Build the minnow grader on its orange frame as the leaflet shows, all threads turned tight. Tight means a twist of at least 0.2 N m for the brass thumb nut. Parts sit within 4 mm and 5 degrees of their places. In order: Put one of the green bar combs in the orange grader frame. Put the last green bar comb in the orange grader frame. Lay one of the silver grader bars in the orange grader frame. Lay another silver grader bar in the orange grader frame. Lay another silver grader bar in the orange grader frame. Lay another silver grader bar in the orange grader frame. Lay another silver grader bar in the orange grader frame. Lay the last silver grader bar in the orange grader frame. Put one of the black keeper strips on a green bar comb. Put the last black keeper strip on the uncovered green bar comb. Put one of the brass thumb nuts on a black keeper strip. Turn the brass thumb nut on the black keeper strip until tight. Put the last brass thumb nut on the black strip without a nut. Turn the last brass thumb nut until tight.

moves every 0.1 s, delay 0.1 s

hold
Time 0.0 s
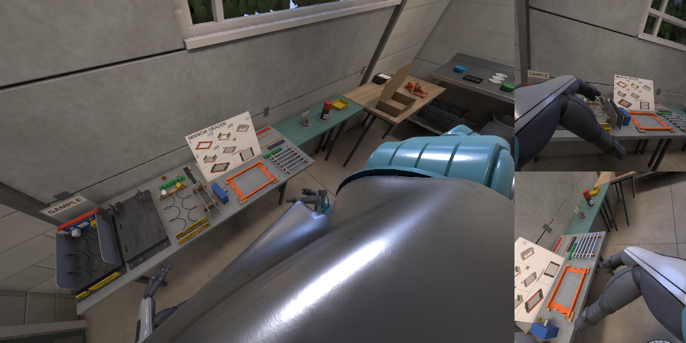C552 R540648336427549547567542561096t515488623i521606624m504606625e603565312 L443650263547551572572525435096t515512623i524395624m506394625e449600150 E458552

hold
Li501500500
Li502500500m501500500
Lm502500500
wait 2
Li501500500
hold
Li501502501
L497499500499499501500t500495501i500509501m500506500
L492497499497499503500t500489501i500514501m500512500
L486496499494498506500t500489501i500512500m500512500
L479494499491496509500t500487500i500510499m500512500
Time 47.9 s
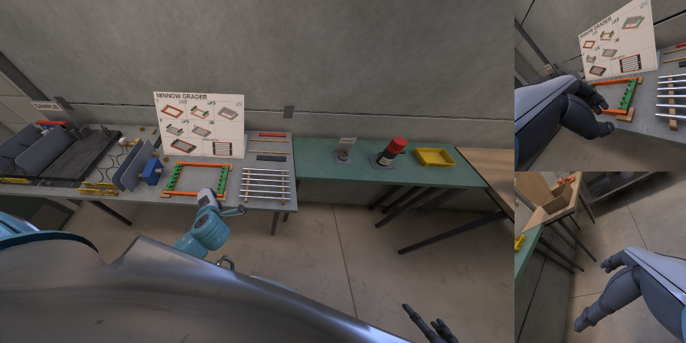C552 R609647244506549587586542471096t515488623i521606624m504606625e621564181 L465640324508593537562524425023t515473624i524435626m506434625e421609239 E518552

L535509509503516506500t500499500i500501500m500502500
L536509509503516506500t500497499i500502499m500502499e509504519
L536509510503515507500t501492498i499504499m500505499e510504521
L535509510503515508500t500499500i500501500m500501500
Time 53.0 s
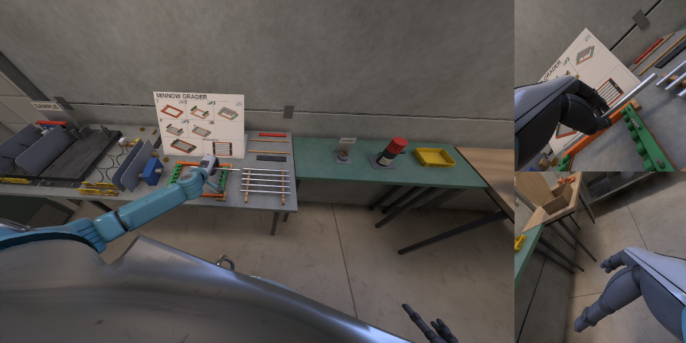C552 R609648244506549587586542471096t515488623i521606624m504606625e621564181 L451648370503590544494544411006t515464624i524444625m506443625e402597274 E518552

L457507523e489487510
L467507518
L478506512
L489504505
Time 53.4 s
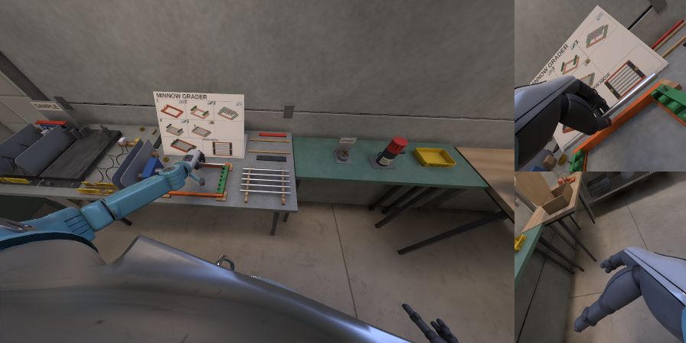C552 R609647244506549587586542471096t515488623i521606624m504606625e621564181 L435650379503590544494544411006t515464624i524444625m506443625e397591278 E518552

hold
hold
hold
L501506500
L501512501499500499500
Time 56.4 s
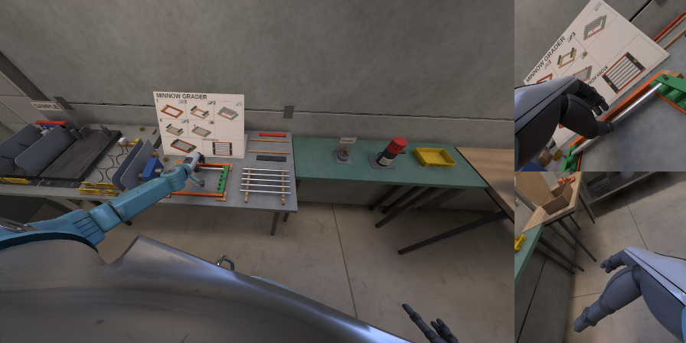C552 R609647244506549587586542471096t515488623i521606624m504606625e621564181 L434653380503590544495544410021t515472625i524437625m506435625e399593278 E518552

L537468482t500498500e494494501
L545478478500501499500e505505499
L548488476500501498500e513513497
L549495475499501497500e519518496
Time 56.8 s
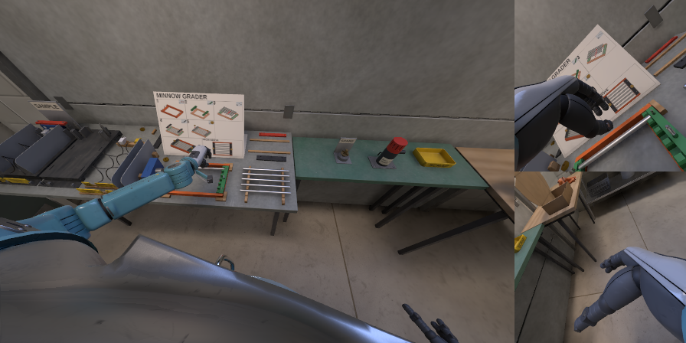C552 R609647244506549587586542471096t515488623i521606624m504606625e621564181 L448640373504590543495544410018t515470624i524437625m506436625e396590278 E518552

L550498476499501496500e523520495
L550500476499501496500e526520495
L550500475499501496500e528520495
L550500475499501497500e531519494
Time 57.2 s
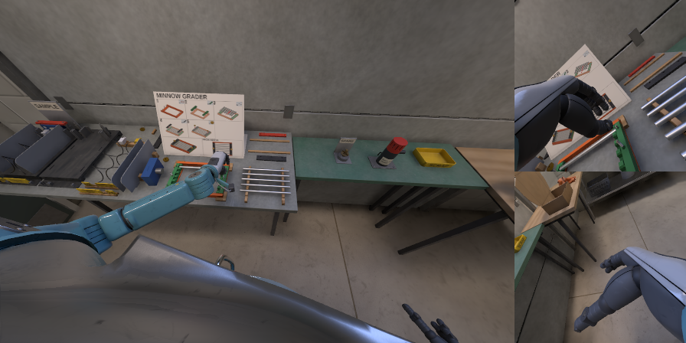C552 R609647244506549587586542471096t515488623i521606624m504606625e621564181 L470638362509590542496543410018t515470624i524437625m506436625e405598276 E518552

L550501475499501498500e534519494
L550506475e538518493
L548512476500500501500
L543520479501499504500
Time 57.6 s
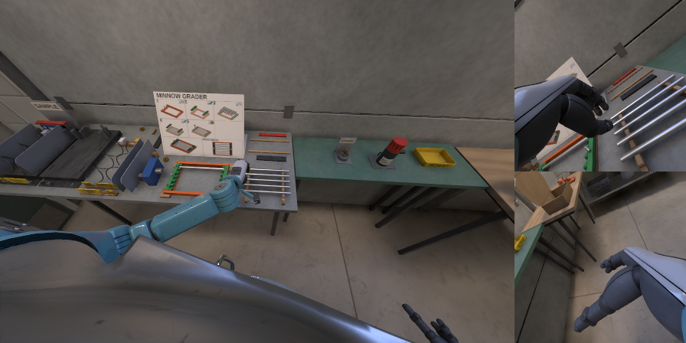C552 R609647244506549587586542471096t515488623i521606624m504606625e621564181 L491639352512590541496542409018t515470624i524437625m506436625e419606274 E518552

L537526481501499506500
L528523486502499506500
L518516491502499504500
L508509495
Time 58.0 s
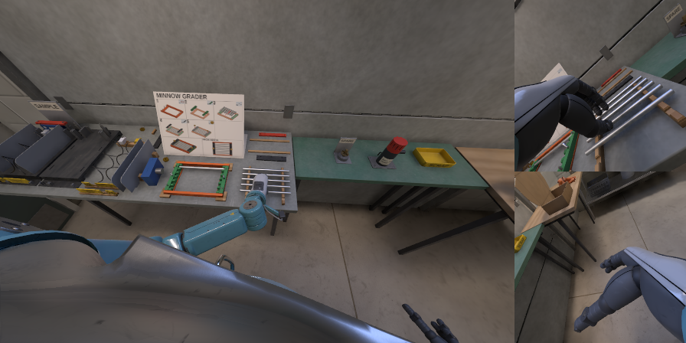C552 R609647244506549587586542471096t515488623i521606624m504606625e621564181 L506648344505590543495543410018t515470624i524437625m506436625e436611269 E518552

hold
hold
hold
hold
hold
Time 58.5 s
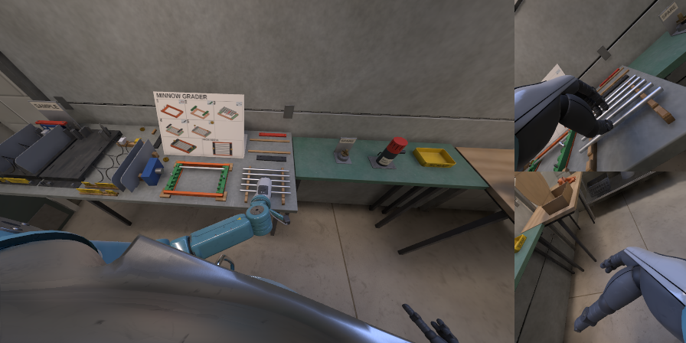C552 R609647244506549587586542471096t515488623i521606624m504606625e621564181 L509650343503590544495544410018t515470624i524437625m506436625e439611268 E518552

L499501501
hold
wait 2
L501505505500500501500
L501510510
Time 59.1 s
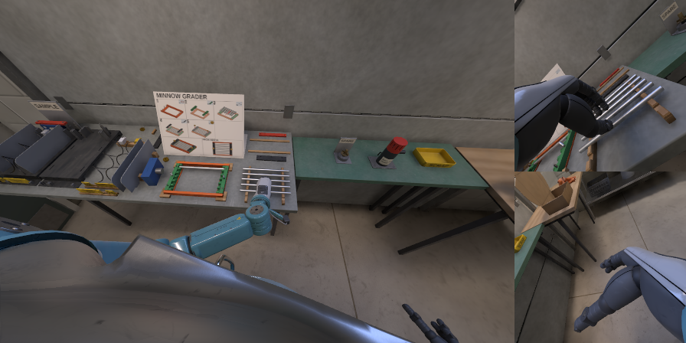C552 R609647244506549587586542471096t515488623i521606624m504606625e621564181 L508651343503590544495544410018t515470624i524437625m506436625e438611269 E518552

L501515510
L501518507500501500500e504498507
L500516503
L499512501
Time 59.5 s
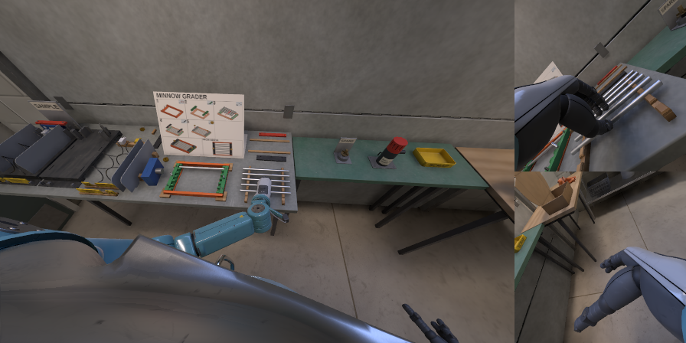C552 R609647244506549587586542471096t515488623i521606624m504606625e621564181 L509657346503590544494544410018t515470624i524437625m506436625e441611271 E518552

hold
L501502499
hold
hold
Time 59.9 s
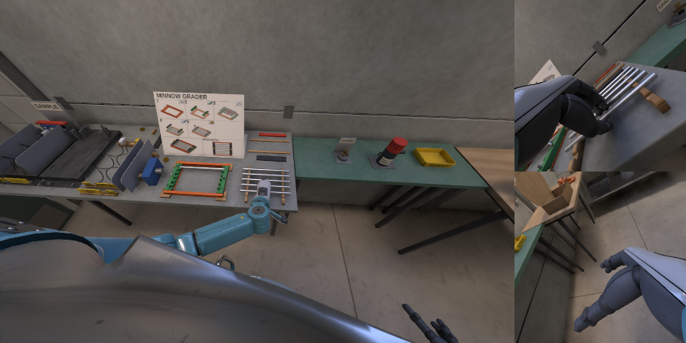C552 R609648244506549587586542471096t515488623i521606624m504606625e621564181 L509660347503590544493544410018t515470624i524437625m506436625e441611271 E518552

Lt500497500i500502500m500502500
Lt500495500i500504500m500505500
hold
Lt500495500i500504500m500505500
Lt500495500i500504500m500505500
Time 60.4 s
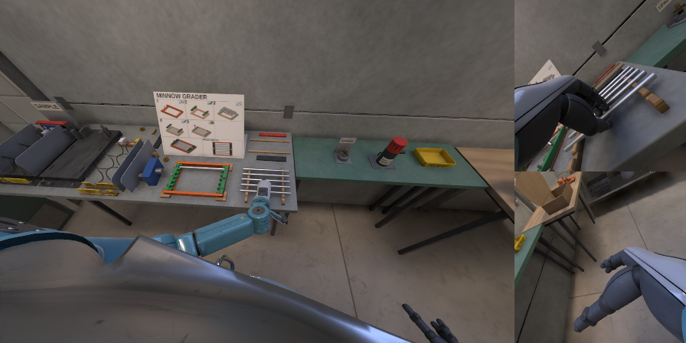C552 R609648244506549587586542471096t515488623i521606624m504606625e621564181 L509660347503590544493544410011t515466624i524440625m506440625e441611271 E518552

Lt500501500i500504500m501500500
Lt500496499i499501500m500501499
Lt501490497i499503499m500503498
Lt502484495i498504498m499506497
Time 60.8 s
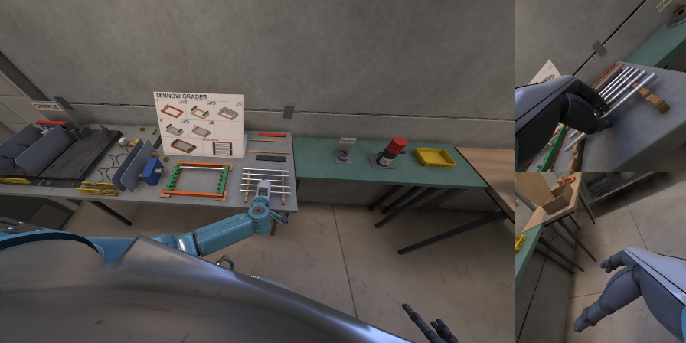C552 R609648244506549587586542471096t515488623i521606624m504606625e621564181 L509660347503590544493544410009t515466625i524442626m507442625e441611271 E518552

Li499506497
L500498500t501485495i499507497m499508497
L499491501t501486495
L496483502
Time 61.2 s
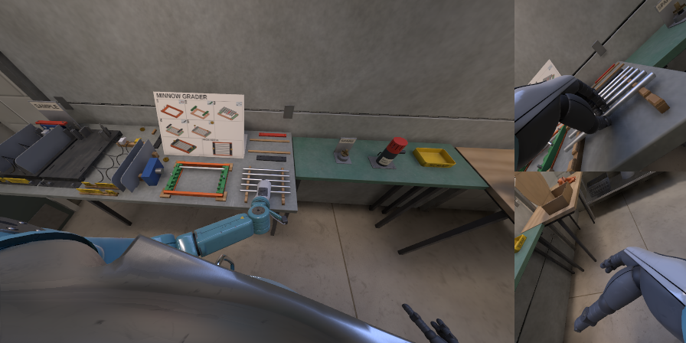C552 R609648244506549587586542471096t515488623i521606624m504606625e621564181 L509660347503590544493544410006t515463624i524442625m506442625e441611271 E518552

L484477506
L470475511
L458479515e462492507
L452486518e458489508
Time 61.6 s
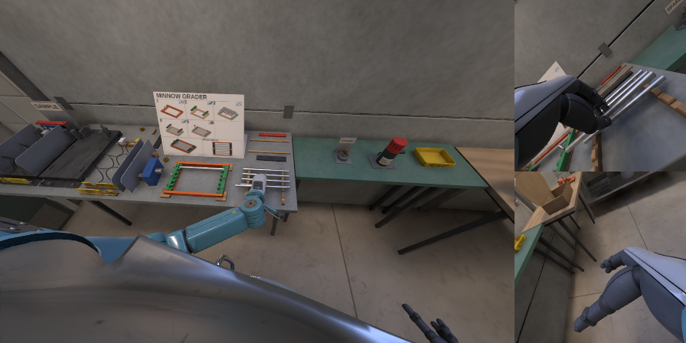C552 R609648244506549587586542471096t515488623i521606624m504606625e621564181 L502651349503590544493544410006t515463624i524442625m506442625e434610272 E518552

L449492519e459487506
L449497519e461485504
L449499518e463483504
L448500519500499500500e465482504
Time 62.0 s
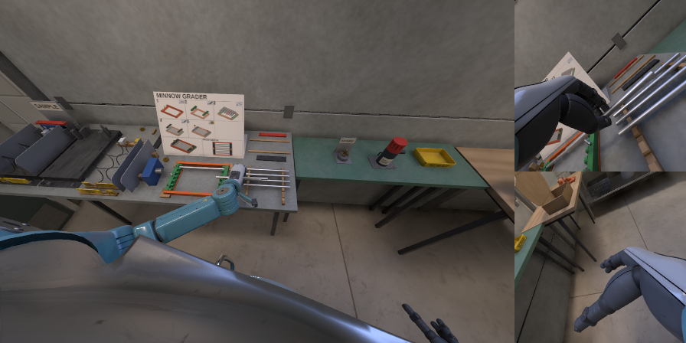C552 R609648244506549587586542471096t515488623i521606624m504606625e621564181 L481647357503590543493544410006t515463624i524442625m506442625e416605274 E518552

L448500519e467480503
L449500519e469479502
L449500519e472479502
L449502518e475480502
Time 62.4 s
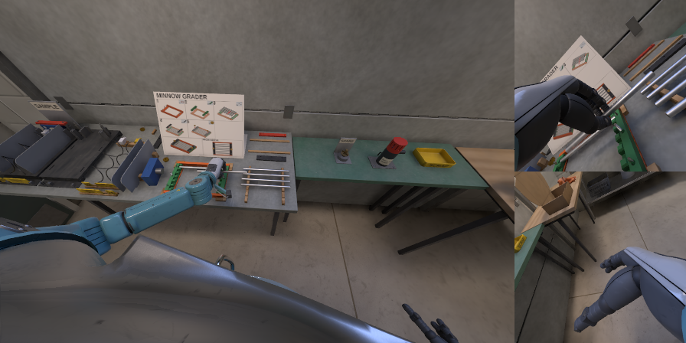C552 R609647244506549587586542471096t515488623i521606624m504606625e621564181 L459647365503590543494544410006t515463624i524442625m506442625e402596276 E518552

L451505517
L456507515
L467507512
L478505508
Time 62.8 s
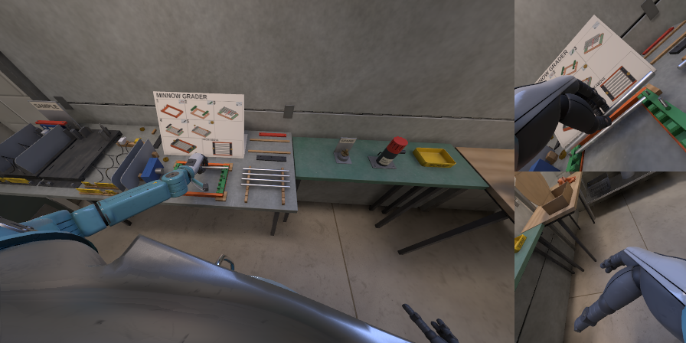C552 R609647244506549587586542471096t515488623i521606624m504606625e621563181 L439649372503590543494543410006t515463624i524442625m506442625e393589276 E518552

L489503504
hold
hold
hold
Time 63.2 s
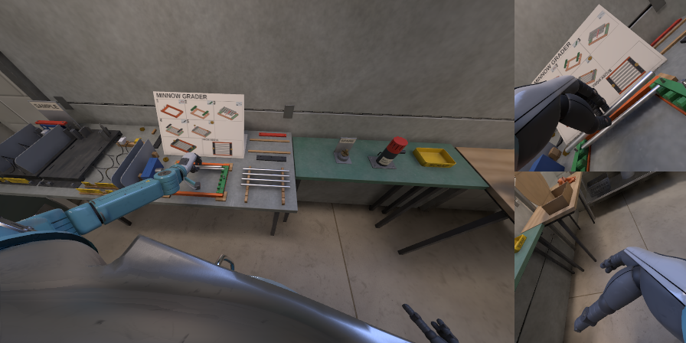C552 R609647244506549587586542471096t515488623i521606624m504606625e621563181 L433650374503590543494544410006t515463624i524442625m506442625e392588276 E518552

hold
hold
L501499500
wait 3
L500507499500501501500
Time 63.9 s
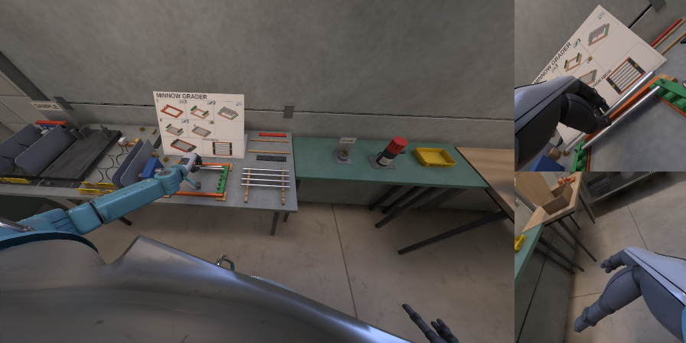C552 R609647244506549587586542471096t515488623i521606624m504606625e621563181 L433650374503590543494544410006t515463624i524442625m506442625e393588276 E518552

L500513498500502502500
L500515499500502502500
L499514500501502502500
L499512499
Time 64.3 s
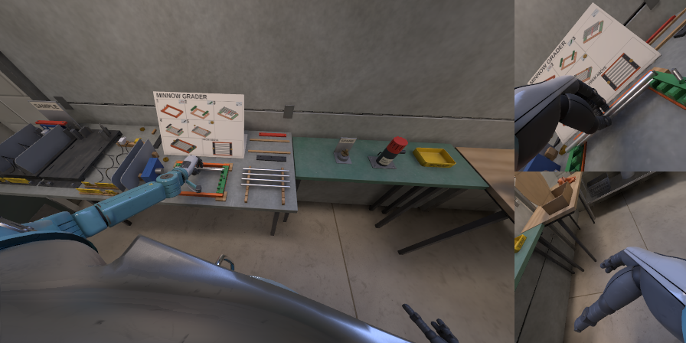C552 R609647244506549587586542471096t515488623i521606624m504606625e621563181 L433655374501590544491544410006t515463624i524442625m506442625e395590275 E518552

L500510499
L500509499
L500508500
L500505500
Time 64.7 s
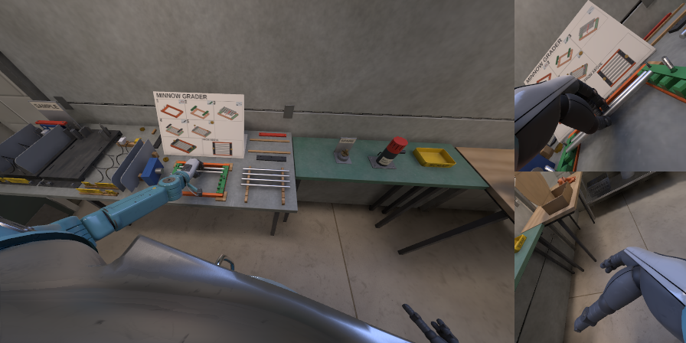C552 R609647244506549587586542471096t515488623i521606624m504606625e621563181 L433659374501590544490544411006t515463624i524442625m506443625e398594274 E518552

L500502500
hold
hold
Lt500493498i499504499m500504499
Lt501500500i500501500m500501500
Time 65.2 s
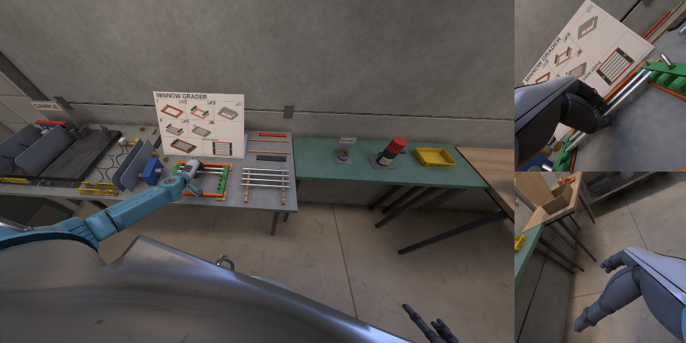C552 R609647244506549587586542471096t515488623i521606624m504606625e621563181 L433660374501590544490544411006t515463624i524442625m506443625e399595274 E518552

Lt500501500i500499500m500499500
Lt500501500i500498500m500498500
Lt500502500i500497500m500497500
Lt500502500i500497500m500497500
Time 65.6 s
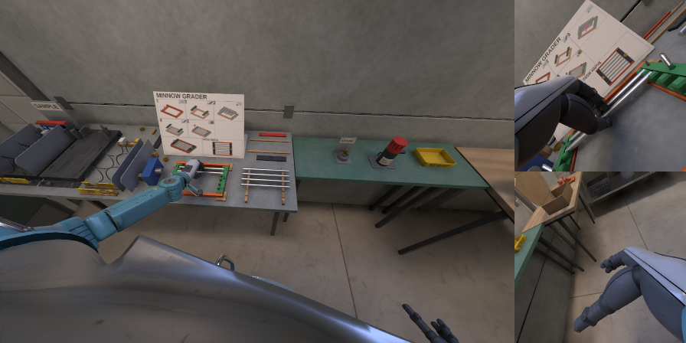C552 R609647244506549587586542471096t515488623i521606624m504606625e621563181 L433660374501590544490544411010t515466625i524440625m506441626e399595274 E518552

Lt500503500i500497500m500497500
Lt500503500i500499500
hold
Lt500503500
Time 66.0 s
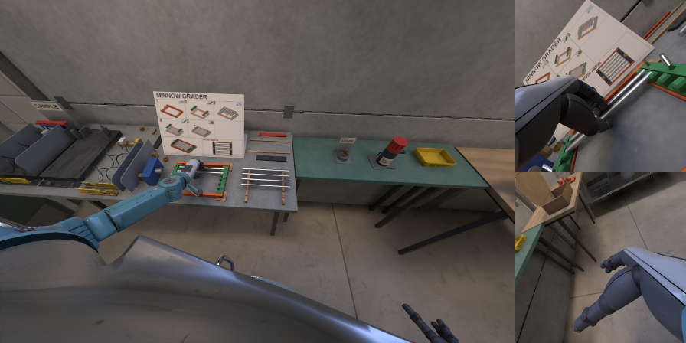C552 R609647244506549587586542471096t515488623i521606624m504606625e621563181 L433660374501590544490544411015t515468625i524437625m506437626e399595274 E518552

hold
Lt500503500
L500496500
L500488500
L502477500e484483506
L507466498t500499500i500499500m500499500e480477508
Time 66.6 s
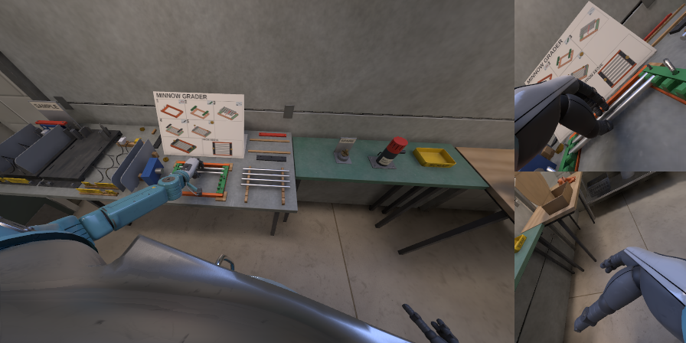C552 R609647244506549587586542471096t515488623i521606624m504606625e621563181 L433657374501590544490544411018t515471624i524438625m506437626e397593274 E518552

L518462495
L531465490
L542473487499500498500
L547483486499500497500
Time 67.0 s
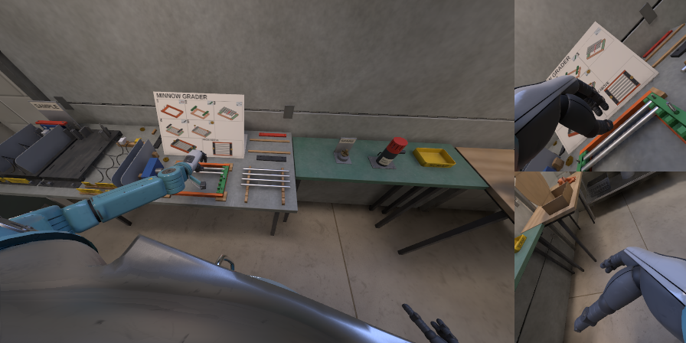C552 R609648244506549587586542471096t515488623i521606624m504606625e621564181 L442642371501590544490544411018t515470624i524437625m506437626e391586277 E518552

L550491485499500496500e519517503
L551497485500501496500e524520503
L551500484499501496500e528522501
L552500484499501496500e531523500
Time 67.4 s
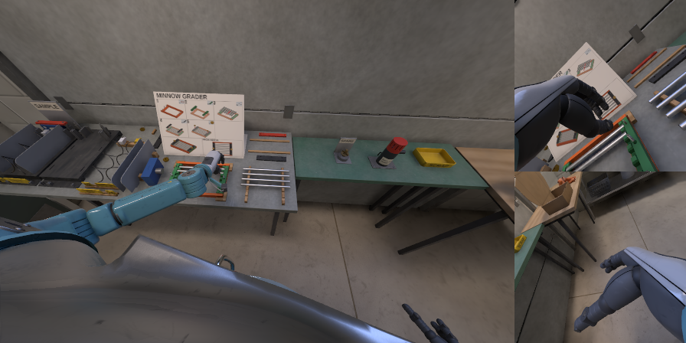C552 R609647244506549587586542471096t515488623i521606624m504606625e621564181 L464639364507590543492543410018t515470624i524437625m506436626e398592278 E518552

L552500484499500497500e534521500
L551500485499500497500e537520500
L550504485e539519498
L550510484500500500500e542518497
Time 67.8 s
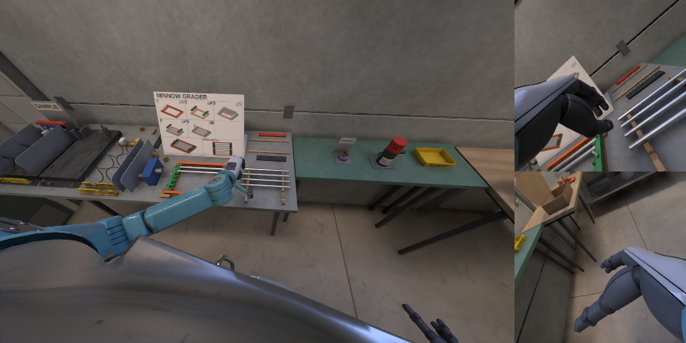C552 R609647244506549587586542471096t515488623i521606624m504606625e621564181 L486639358511590541494542410018t515470624i524437625m506436626e413602278 E518552

L547517485501499502500e544515496
L541524487501499504500
L532525490501499505500
L522519493501499504500
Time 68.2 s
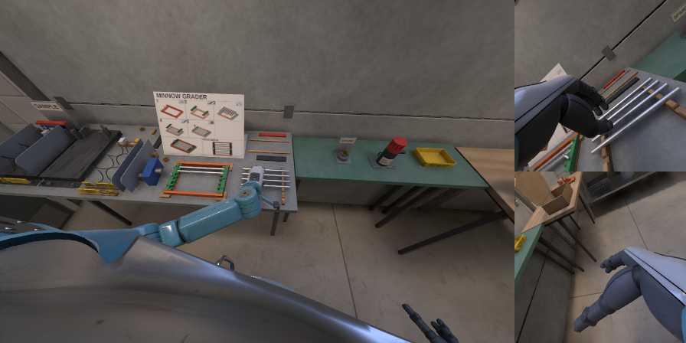C552 R609647244506549587586542471096t515488623i521606624m504606625e621564181 L504647352507590542493543410018t515470624i524437625m506436626e431608277 E518552

L512511496501499502500
L505505498
hold
hold
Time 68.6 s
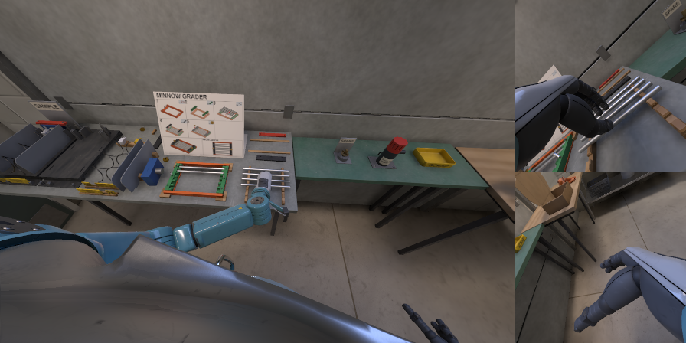C552 R609647244506549587586542471096t515488623i521606624m504606625e621564181 L509651350504590544493544410018t515470624i524437625m506436626e439610275 E518552

hold
hold
L499501500
hold
L499500500
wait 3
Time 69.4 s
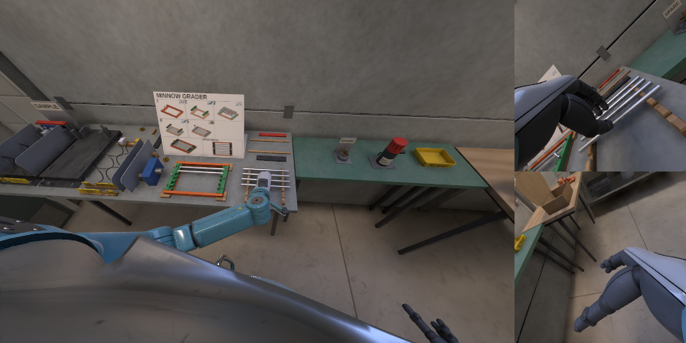C552 R609647244506549587586542471096t515488623i521606624m504606625e621564181 L509651350504590544493544410018t515470624i524437625m506436626e439610275 E518552

L500505506
L501510511500499501500
L501515511
L501517508
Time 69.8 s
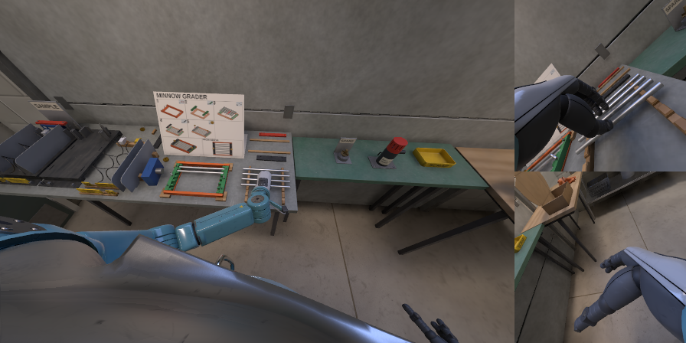C552 R609647244506549587586542471096t515488623i521606624m504606625e621564181 L509654353503590544493544410018t515470624i524437625m506436626e440609276 E518552

L500516504
L500511501
L500506499
hold
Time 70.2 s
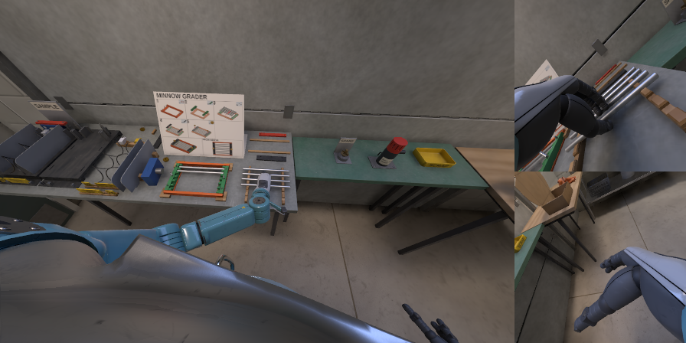C552 R609647244506549587586542471096t515488623i521606624m504606625e621564181 L509660355502590544493544410018t515470624i524437625m506436626e443609277 E518552

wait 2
Lt500495500i500505500m500506500
hold
Lt500495500i500505500m500506499
Lt500495500i500505500m500506499
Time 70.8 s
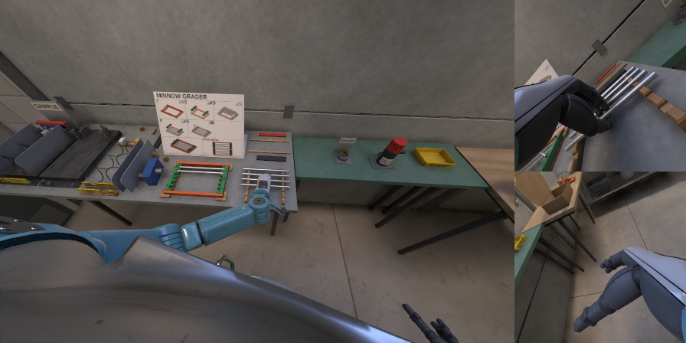C552 R609647244506549587586542471096t515488623i521606624m504606625e621564181 L509660354503590544493544410011t515467624i524440625m506440626e443609277 E518552

Lt499500500i500505500m500501499
Lt500498499i499501499
Lt501492497i499502498m500503498
Lt501486496i498504498m500505498
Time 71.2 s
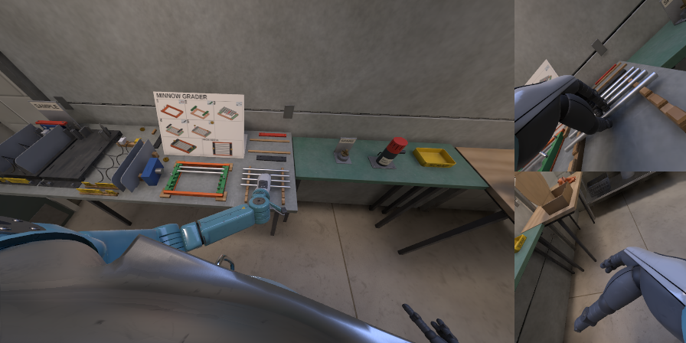C552 R609647244506549587586542471096t515488623i521606624m504606625e621564181 L509660354503590544493544410008t515466625i525443626m506442625e443609277 E518552

Lt502484495i499506498m500507497
L501500500t501486495
L501495500i499507498
L500486501
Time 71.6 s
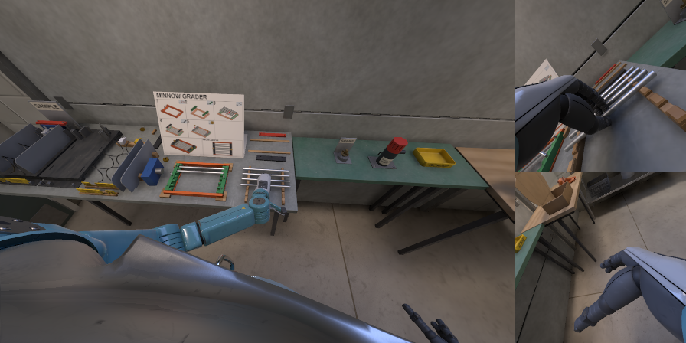C552 R609647244506549587586542471096t515488623i521606624m504606625e621564181 L509660354502590544493544410006t515463624i524442625m507442625e443609277 E518552

L494477502m499508497e487498504
L484470503e477497505
L469473505e467496503
L455485508e459494500
